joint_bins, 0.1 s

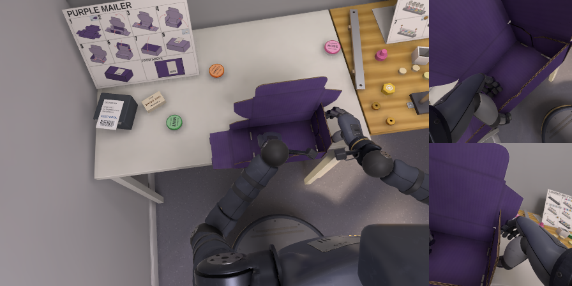R joints 6 43 -44 126 -15 -54 85, 471 -133 895, 39 35 -85, 92 -20 34, 51, tips 11 13 124, 21 79 125, 4 79 125, -12 80 122, -27 82 109. L joints 14 13 -42 115 6 -94 34, 413 44 843, -20 3 -98, -96 19 20, 55, tips 15 -10 124, 20 -80 125, 4 -81 125, -12 -77 122, -28 -79 109. Torso joints 751. Base. Camera 137 198 1772, 35 4 -94, -11 -99 -8

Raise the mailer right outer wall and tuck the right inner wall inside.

127 130 126 127 120 136 126 160 128 128 128 128 128 128 128 128 128 128 128 128 128 128 128 128 128 128 128 128 128 128 141 128 128 128 128 128 128 128 128 128 128 128 128 128 128 128 128 128 128 128
